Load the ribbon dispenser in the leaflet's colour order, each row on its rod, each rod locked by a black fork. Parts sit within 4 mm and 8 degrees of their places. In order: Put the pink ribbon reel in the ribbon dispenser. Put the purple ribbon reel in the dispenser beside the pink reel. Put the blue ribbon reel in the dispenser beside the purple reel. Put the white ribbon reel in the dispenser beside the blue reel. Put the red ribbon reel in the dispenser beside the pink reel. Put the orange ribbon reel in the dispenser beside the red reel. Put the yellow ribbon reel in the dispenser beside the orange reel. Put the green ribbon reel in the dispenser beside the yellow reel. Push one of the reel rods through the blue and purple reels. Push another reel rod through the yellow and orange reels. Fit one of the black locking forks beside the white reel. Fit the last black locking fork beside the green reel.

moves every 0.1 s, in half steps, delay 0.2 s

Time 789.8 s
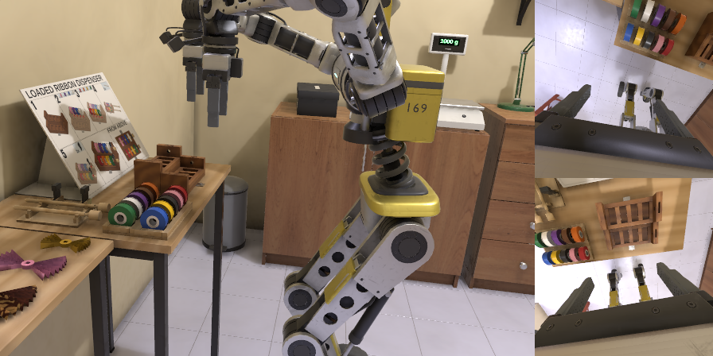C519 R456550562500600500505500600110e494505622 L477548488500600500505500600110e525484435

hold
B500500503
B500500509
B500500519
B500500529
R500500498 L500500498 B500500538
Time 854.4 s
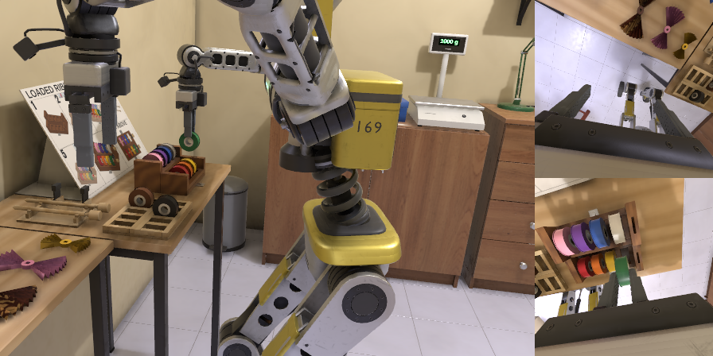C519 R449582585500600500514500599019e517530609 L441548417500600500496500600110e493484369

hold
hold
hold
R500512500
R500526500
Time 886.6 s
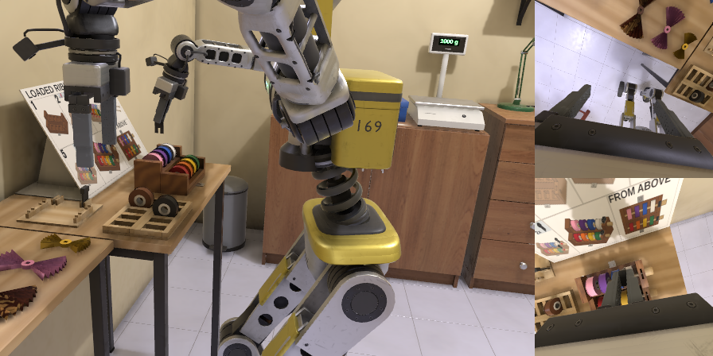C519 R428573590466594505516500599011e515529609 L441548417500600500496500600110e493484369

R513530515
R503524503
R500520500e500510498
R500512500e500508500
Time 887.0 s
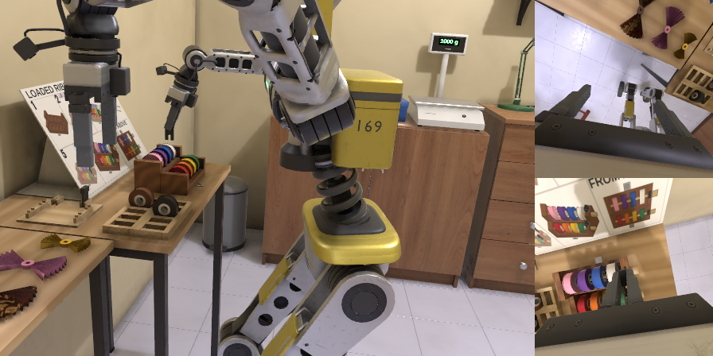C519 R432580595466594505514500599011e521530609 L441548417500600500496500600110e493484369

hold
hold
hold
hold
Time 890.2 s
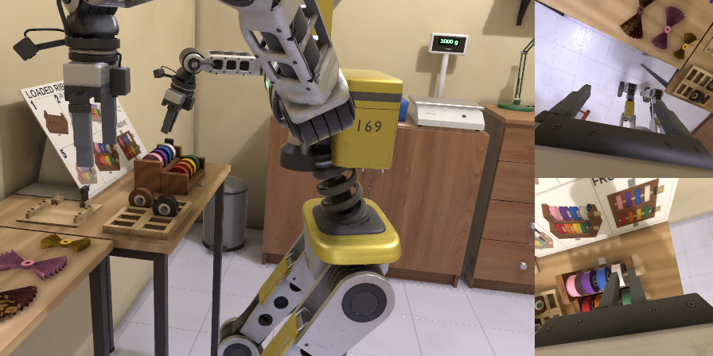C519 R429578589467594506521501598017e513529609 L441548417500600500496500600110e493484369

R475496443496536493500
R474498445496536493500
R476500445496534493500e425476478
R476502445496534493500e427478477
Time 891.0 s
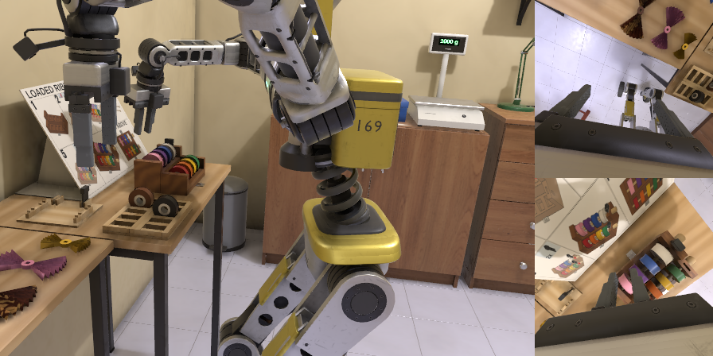C519 R418577565484598515567500574023e481522601 L441548417500600500496500600110e493484369

R478508445493536496500
R476508445493536496500
R476510447493534496500
R478512447493534496500
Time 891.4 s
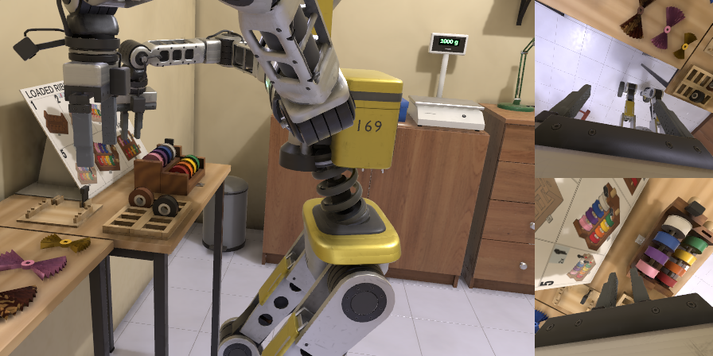C519 R413578553491599513584500554023e470521594 L441548417500600500496500600110e493484369

R476512445492534498500
R477514443492534498500e462498462
R475516443492534498500
R475518443492536498500
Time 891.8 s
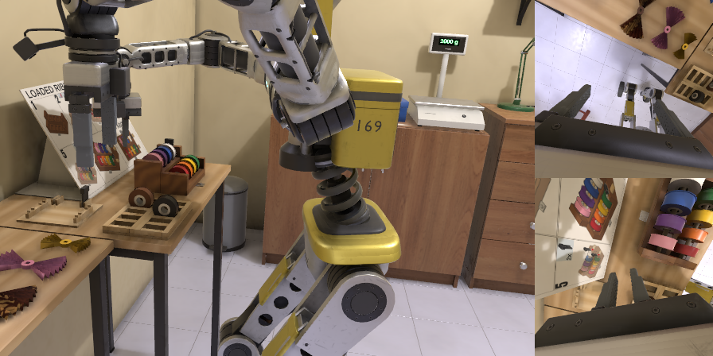C519 R408581542497600509595500530023e460521586 L441548417500600500496500600110e493484369

R473522442492536500500
R473526442492534500500
R473532442492530500500
R473540442494524501500
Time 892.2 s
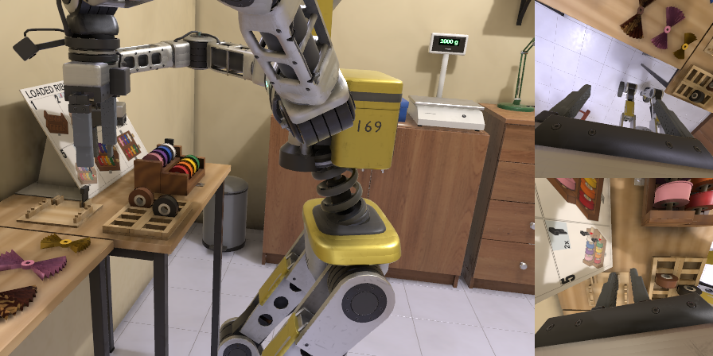C519 R402585529500600504600500504023e453523576 L441548417500600500496500600110e493484369

R480542456496514501500
R488536474
R494524490
hold
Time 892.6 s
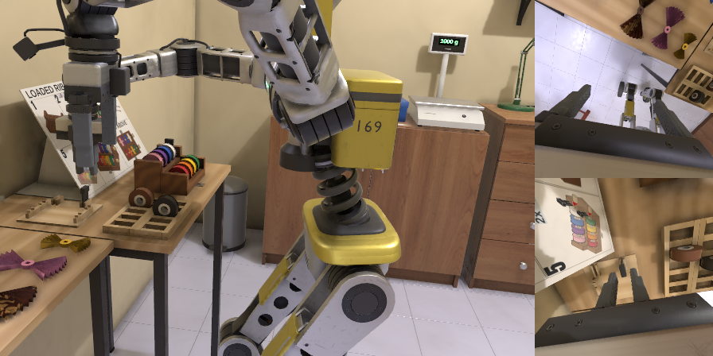C519 R398594519501600500599499489023e448528568 L441548417500600500496500600110e493484369

R500502500
hold
hold
hold
R500508500
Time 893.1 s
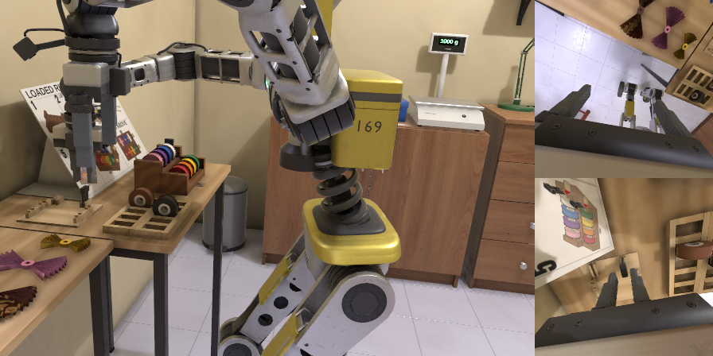C519 R397596518500600500599500489023e448528568 L441548417500600500496500600110e493484369

R500518500500502500500
R500526500
R500528500
R500524500
R500516500
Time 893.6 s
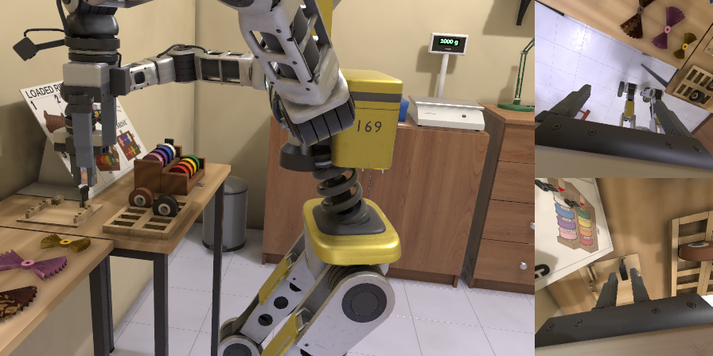C519 R397600518500600500599500489023e447531567 L441548417500600500496500600110e493484369

hold
R500502500
R500500500500500500477
hold
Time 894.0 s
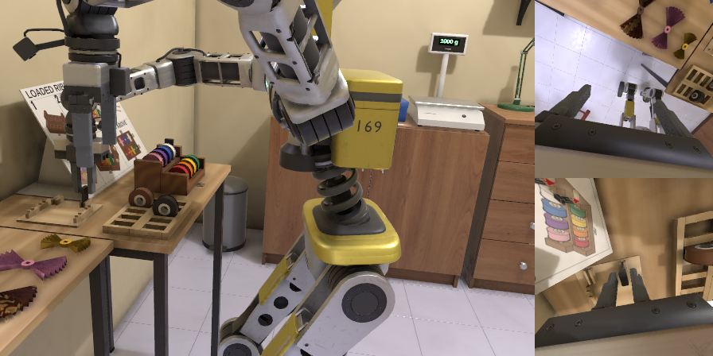C519 R397603518500600500599500489023e447532567 L441548417500600500496500600110e493484369

hold
hold
R500498500
R500486500
R502468500
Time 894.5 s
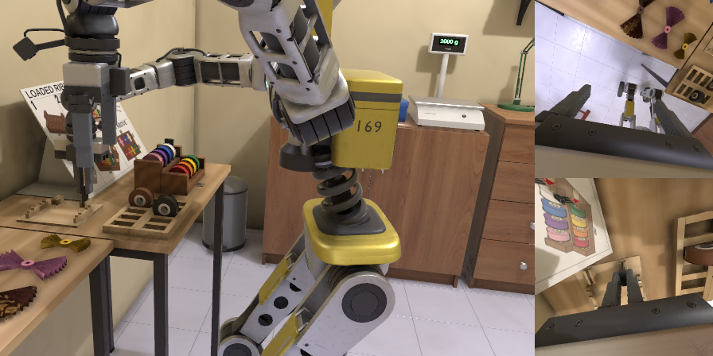C519 R397602518500600500599500489011e447532567 L441548417500600500496500600110e493484369

R506442508500498500500
R514426520500494500500
R524432537500482500500
R535450550500470500500e533468551
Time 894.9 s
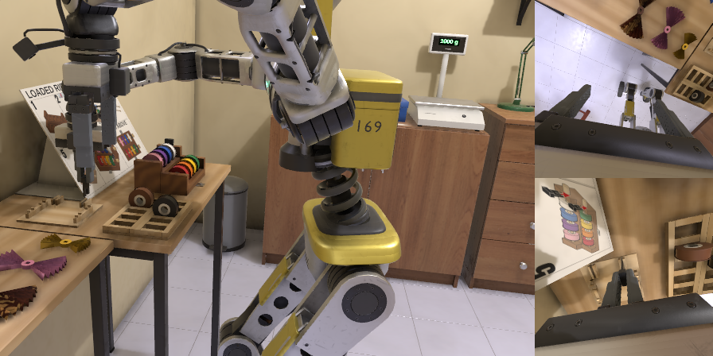C519 R398591520500600500600500491011e449527571 L441548417500600500496500600110e493484369

R540462557500464498500e542476557
R542470557500464498500
R540476557500464498500
R538480554500464500500
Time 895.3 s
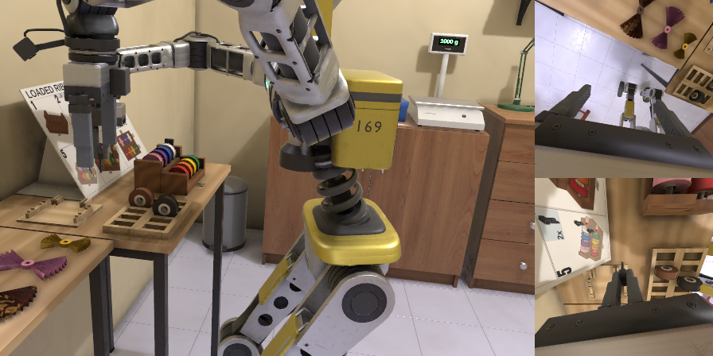C519 R407582531500600500599500515011e457522582 L441548417500600500496500600110e493484369

R538482554500464498500
R538484554500462498500
R537486554500464500500
R539490552500464500500
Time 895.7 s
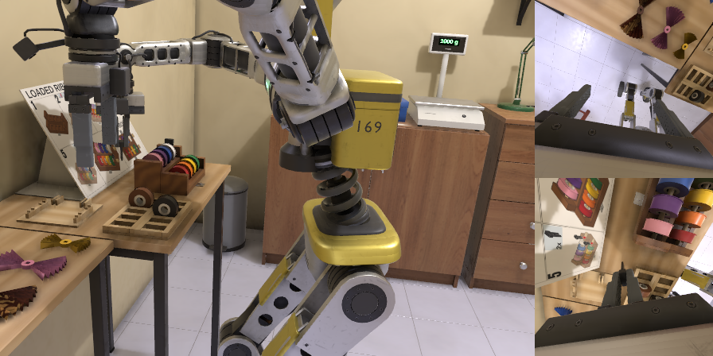C519 R415578543500600500591500542011e468521592 L441548417500600500496500600110e493484369

R539490552500464500500
R537492554502464499500
R537494554502464499500
R539496552500464500500
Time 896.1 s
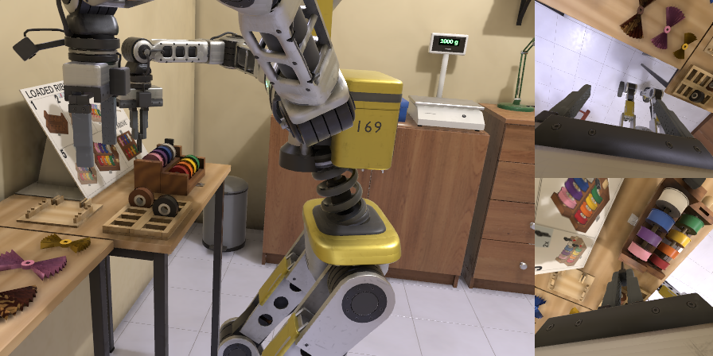C519 R423576555500600500577500564011e479523600 L441548417500600500496500600110e493484369

R538496554500464500500
R538498554500464498500
R538500554500462498500
R542504557500462500500
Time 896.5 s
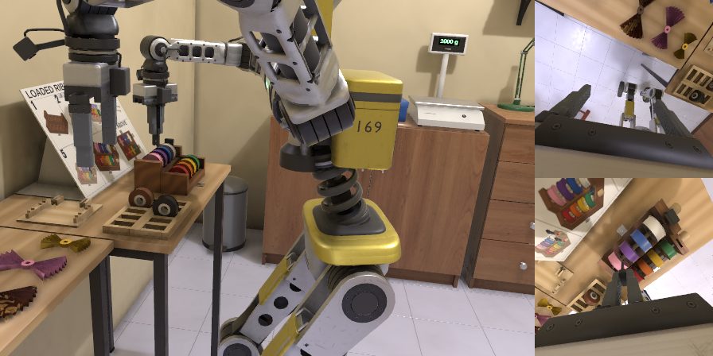C519 R431575566500600500557500582011e492525606 L441548417500600500496500600110e493484369

R543506560500464500500
R543508562500464498500
R543514562500464498500
R543522562500466500500
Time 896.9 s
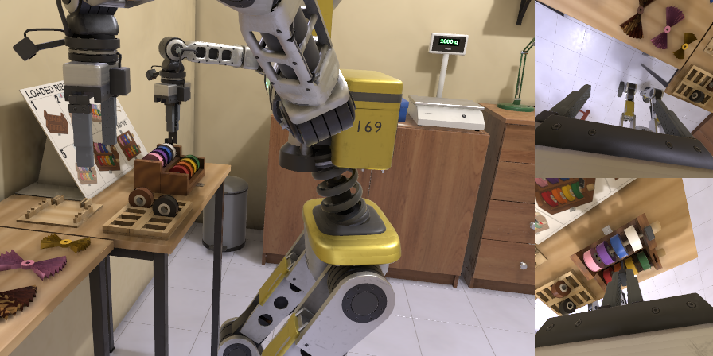C519 R441576579500600500532500595011e506527609 L441548417500600500496500600110e493484369

R540532557502476500500
R534540549502488500500
R522538530
R510530511500498500500
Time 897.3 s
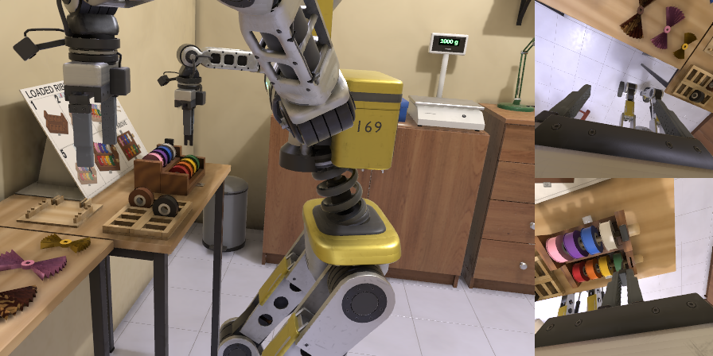C519 R449583591500600500514500599011e519529609 L441548417500600500496500600110e493484369

R500522500
R498518500
R500510500
hold
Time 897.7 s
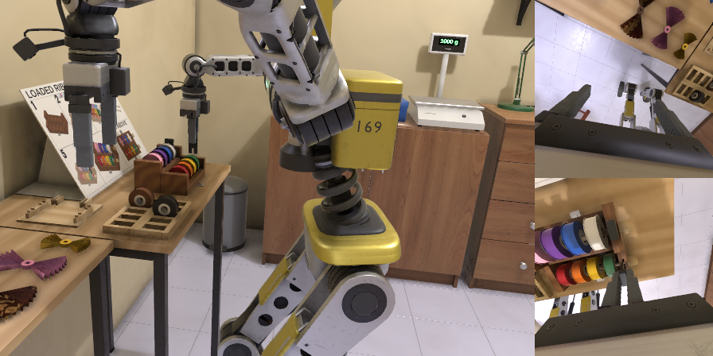C519 R450588592500600500513500599011e520529609 L441548417500600500496500600110e493484369

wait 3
R500502500
R500504500
R500506500
R500510500
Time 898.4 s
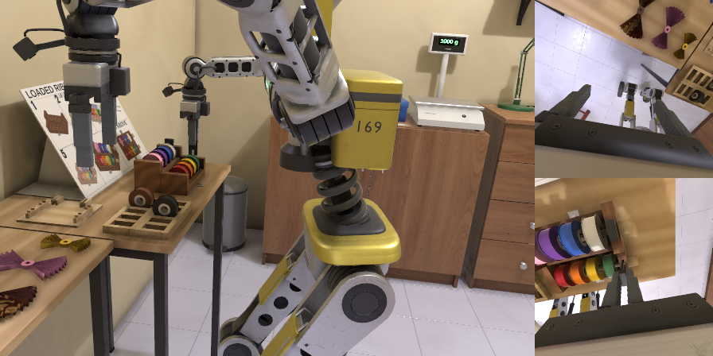C519 R450589592500600500514500599011e520529609 L441548417500600500496500600110e493484369

R500514500e500506498
R500518500e504508499
R500522500
R500524500
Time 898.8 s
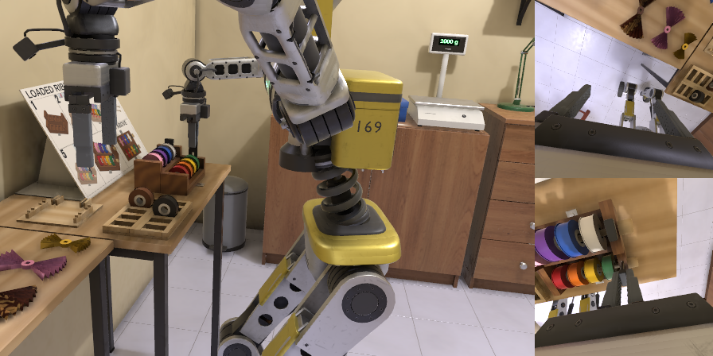C519 R450591592500600500514500599011e520530609 L441548417500600500496500600110e493484369

R500522500
R500516500
R500510500
R500504500
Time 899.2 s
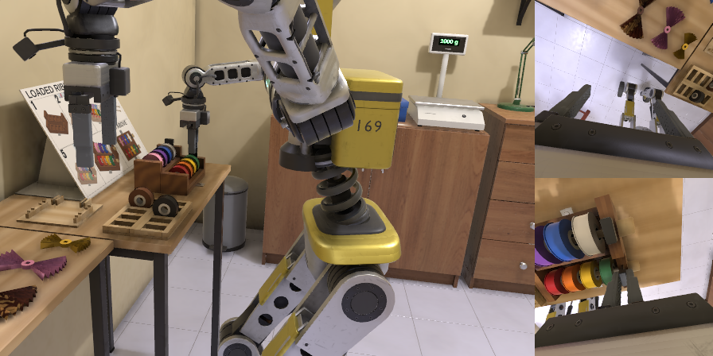C519 R450596592500600500514500599011e519530609 L441548417500600500496500600110e493484369

R500502500
hold
hold
R500502500500500500510
R500502500500500502506
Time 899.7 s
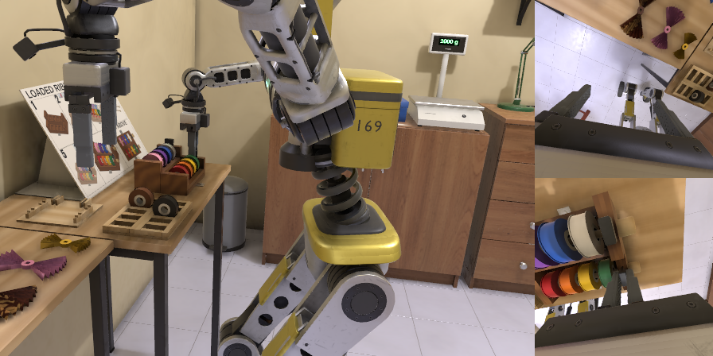C519 R450597592500600500514500599011e519530609 L441548417500600500496500600110e493484369

hold
R500500500500500500500
R500492500
R500482500
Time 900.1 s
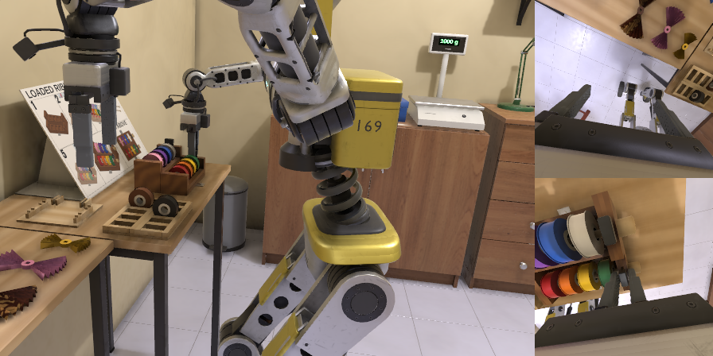C519 R450597592499600500514500599017e520530609 L441548417500600500496500600110e493484369

R500464500
R502442499
R509424498500500500540
R519416498500500500540
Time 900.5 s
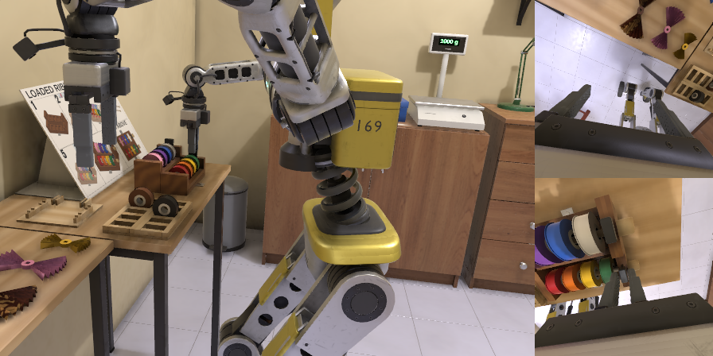C519 R450592592499600500514500599017e521530609 L441548417500600500496500600110e493484369

R523422497500500500540
R523438497500500498540
R517458498500500498540
R511474498500500500520e502508499
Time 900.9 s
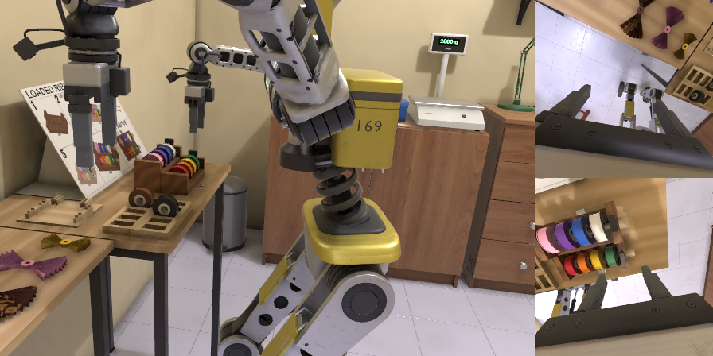C519 R454575592499600500514500599075e524530608 L441548417500600500496500600110e493484369

R506486499
hold
hold
hold
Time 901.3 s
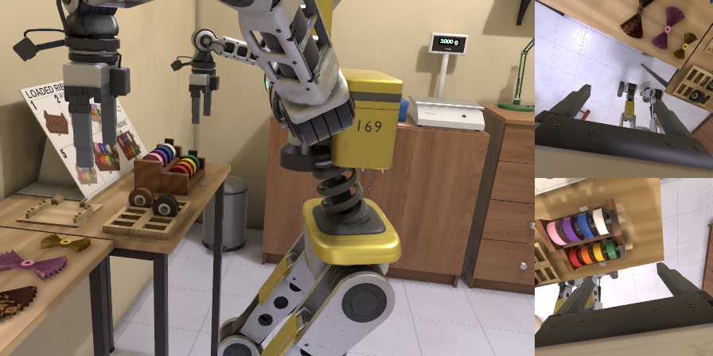C519 R456570592499600500514500599110e525531608 L441548417500600500496500600110e493484369

hold
hold
hold
hold
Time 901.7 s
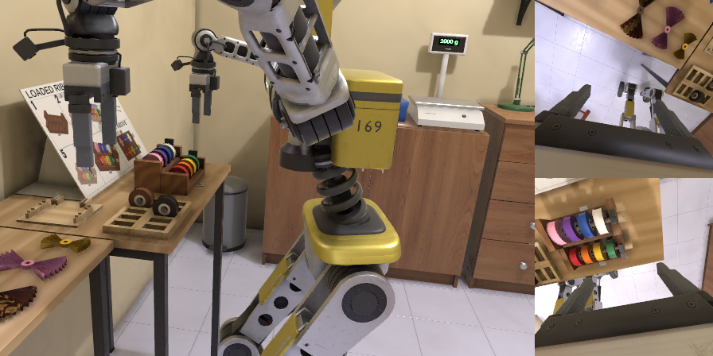C519 R456570592499600500514500599110e525531608 L441548417500600500496500600110e493484369

hold
hold
hold
